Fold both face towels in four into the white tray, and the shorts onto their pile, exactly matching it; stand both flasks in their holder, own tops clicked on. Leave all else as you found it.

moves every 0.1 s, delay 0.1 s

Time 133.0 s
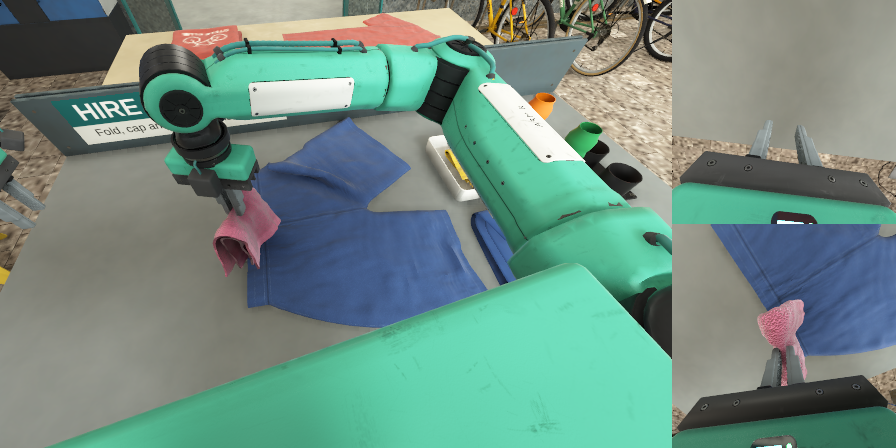C555 R461593324500600500599500484008e548552353 L354605329500600500519500402034e342554237

R545499507500510500500
R545499508500509500500
R546499508500510500500
R546499508500510499500
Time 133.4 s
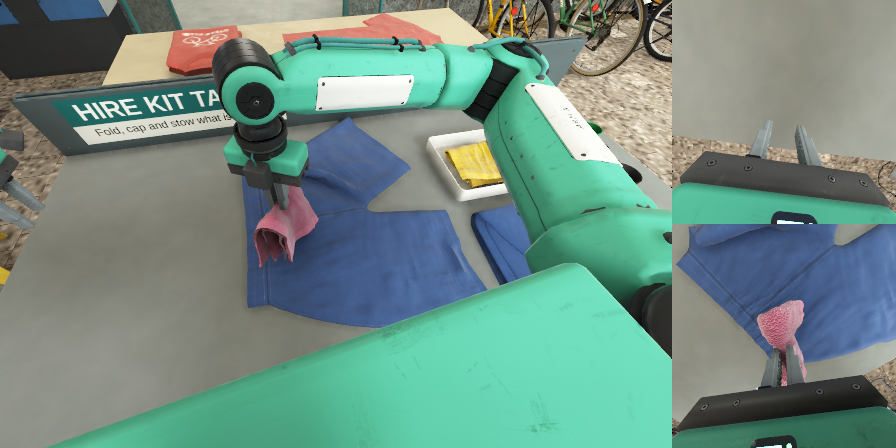C555 R479592328499600500595501469007e568553353 L354605329500600500519500402034e342554236

R546500507500509499500
R546500507500509500500
R546499507500510500500
R546499507500510500500
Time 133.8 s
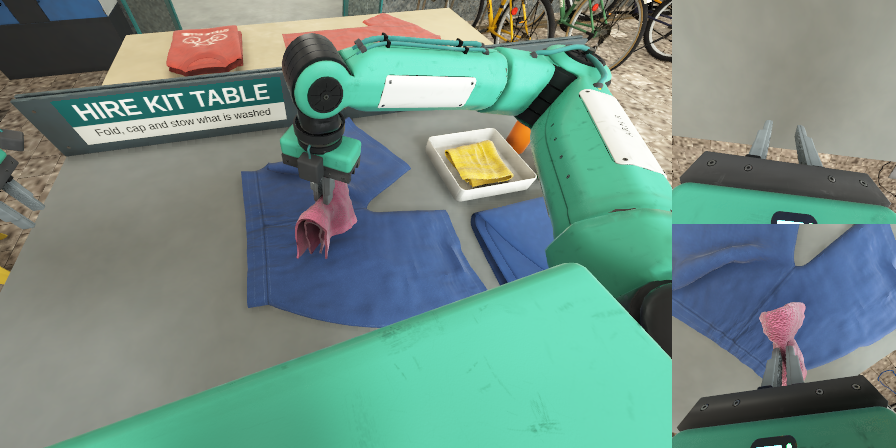C555 R499593331499600500590501456007e589554348 L354606329500600500519500402034e341554236

R546499506500510499500
R546499506499510499500
R546499506499511500500e548497475
R546500506500511500500 Le500499501
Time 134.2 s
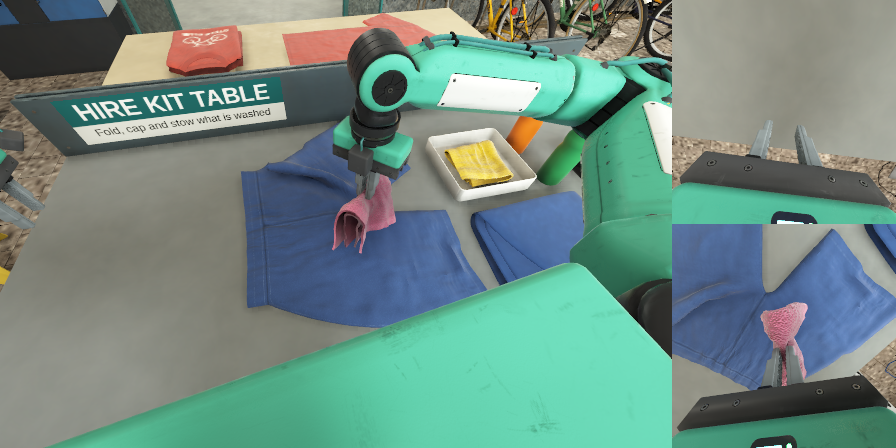C555 R518592334500600500582500443007e610553339 L354605329500600500519500402034e341554237

R546499506500512500500
R547499506500512499500
R548501505500512499500
R547500506500513500500
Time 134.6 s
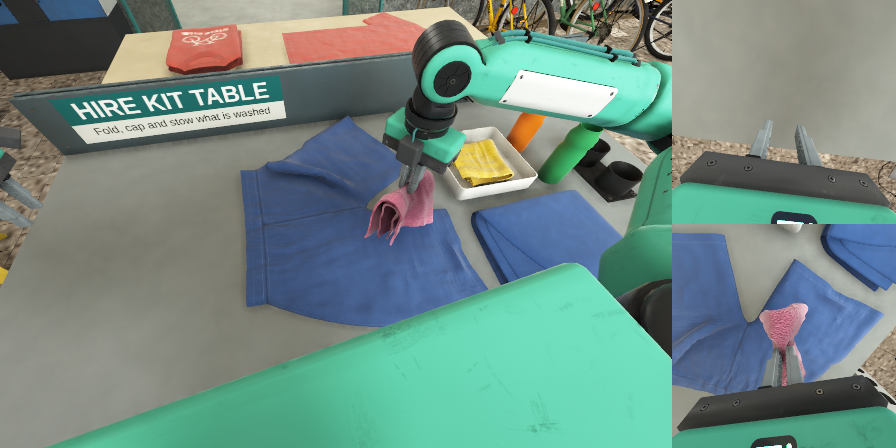C555 R538592337500600500572500430007e629552324 L354604329500600500519500402034e341553237

R546500506500513500500
R546500506500512500500
R546501506500512499500
R545501505500513499500
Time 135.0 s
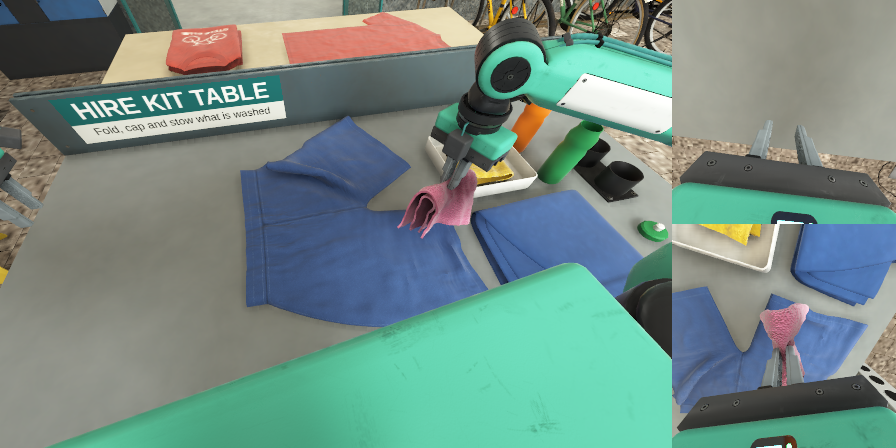C555 R557592340499600500558500419007e643552306 L354604329500600500519500402034e341553237

R543501505500513500500
R542500505500513500500
R540501505500512499500
R538501506500510499500
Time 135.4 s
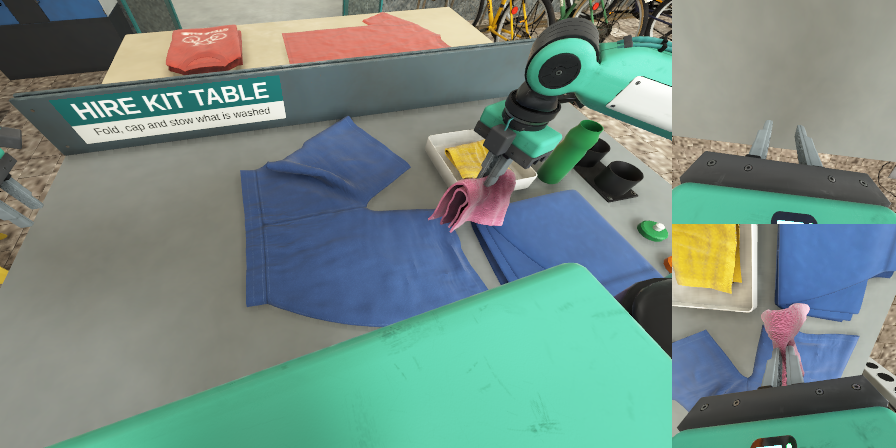C554 R575593343500600500542500409007e651551289 L354604329500600500519500402034e341553237

R536502506500508500500
R535502507501507500500
R534503508501507499500
R532504509500507499500
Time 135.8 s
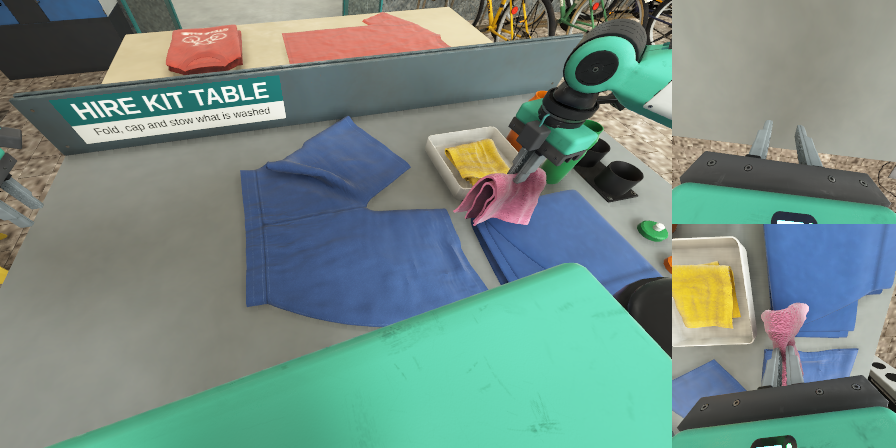C554 R590594346500600500533500405007e654550278 L354604329500600500519500402034e341553237

R530504510500507500500
R526504509500506500500
R522503507500506500500
R516502505
